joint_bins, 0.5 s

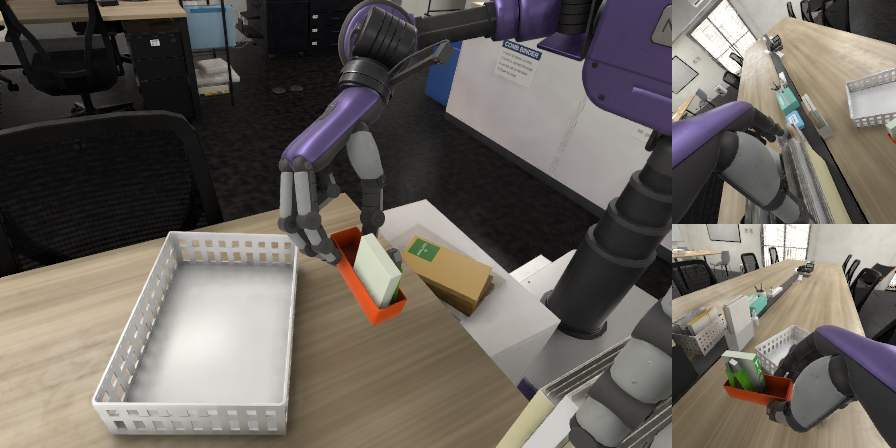R joints 76 40 -62 103 54 -65 75, 886 -141 167, 4 52 -85, 99 -10 -1, 44, tips 27 44 217, 41 114 219, 10 115 219, -18 75 98, -39 73 89. L joints 96 32 -57 92 57 -99 48, 891 243 373, 0 0 -100, -100 0 0, 168, tips 26 19 216, 37 -182 218, 7 -183 219, -22 -184 213, -49 -181 180. Torso joints 313. Camera 1182 228 589, -46 -62 -63, -83 55 6

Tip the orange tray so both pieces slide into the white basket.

149 123 124 80 147 120 78 44 128 128 128 128 128 128 128 128 128 128 128 128 128 128 128 128 128 128 128 128 128 128 255 128 128 128 128 128 128 128 128 128 128 128 128 128 128 128 128
